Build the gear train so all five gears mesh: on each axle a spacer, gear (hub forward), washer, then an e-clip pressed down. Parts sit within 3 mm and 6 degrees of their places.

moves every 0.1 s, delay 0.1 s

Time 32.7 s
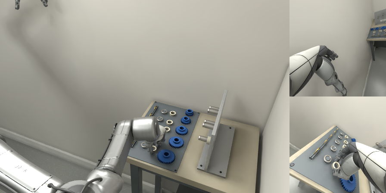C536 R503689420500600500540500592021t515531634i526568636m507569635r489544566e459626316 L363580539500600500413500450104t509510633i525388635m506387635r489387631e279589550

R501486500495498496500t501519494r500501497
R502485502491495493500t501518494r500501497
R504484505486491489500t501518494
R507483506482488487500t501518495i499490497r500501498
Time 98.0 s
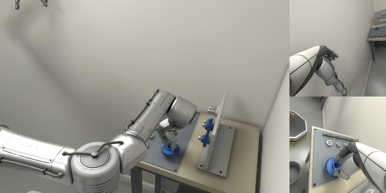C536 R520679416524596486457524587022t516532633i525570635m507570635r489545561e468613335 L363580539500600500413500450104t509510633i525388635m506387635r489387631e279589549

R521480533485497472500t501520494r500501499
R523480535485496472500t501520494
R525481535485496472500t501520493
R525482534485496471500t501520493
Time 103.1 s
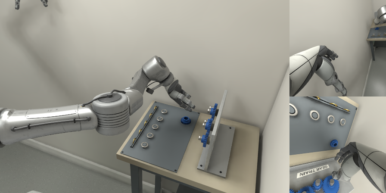C536 R543662454573545449509568573039t514523634i526578635m507578635r489543571e470613382 L363580540500600500413500450104t509510633i525388635m506387635r489387631e278589549

R499511510523513517500
R500512509523513517500
R502512508522513517500
R502513507522513518500
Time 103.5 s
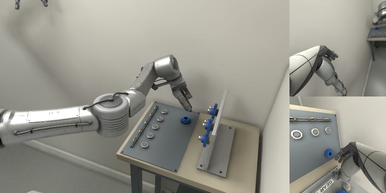C536 R542669459549576457510544589039t514523634i526578635m507578635r489543571e470616384 L363580540500600500413500450104t509510633i525388635m506387635r489387631e278589549

R503513506522513517500
R504514504522513517500
R505514502523513517500e499511503
R504514500522513517500
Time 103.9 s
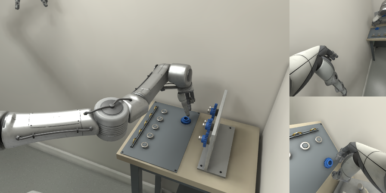C536 R542675463521595477520519596039t514523634i526578635m507578635r489543571e469621386 L363580540500600500413500450104t509510633i525388635m506387635r489387631e278589549

R503513499519511514500
R502513499514508511500
R500507499508505506500
R499502499
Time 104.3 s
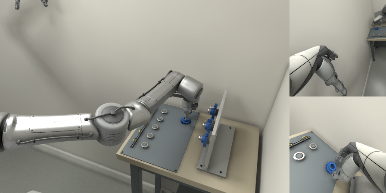C536 R543681464500600499532501595039t514523634i526578635m507578635r489543571e468626385 L363580540500600500413500450104t509510633i525388635m506387635r489387631e279589549

hold
hold
R497506499i500499500m500499500
R496513499500499500500t501504500i500496500m500495500
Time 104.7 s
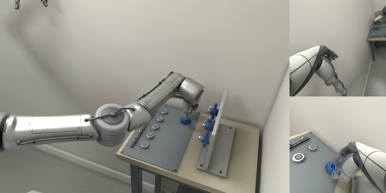C536 R543681464500600500533500595039t514523634i526578635m507578635r489543571e468627385 L363580540500600500413500450104t509510633i525388635m506387635r489387631e279589549

R496514499t501507500i500492500m500492500
R498508498t502510501m500495500
R499503498t501504501m500495500
Rt500498500i500500501m500499500
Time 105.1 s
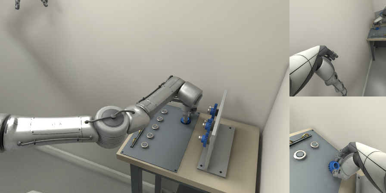C536 R542686464500600500532500595025t515530634i526571635m507571635r489543571e468629385 L363580540500600500413500450104t509510633i525388635m506387635r489387631e279589549

R498500498t500506498i499496499m500496499r500501499
Rt501516495i499492498m500493497r500500497
Rt502522493i499490497m500491496r500500497
Rt502521493i499491497r500500497
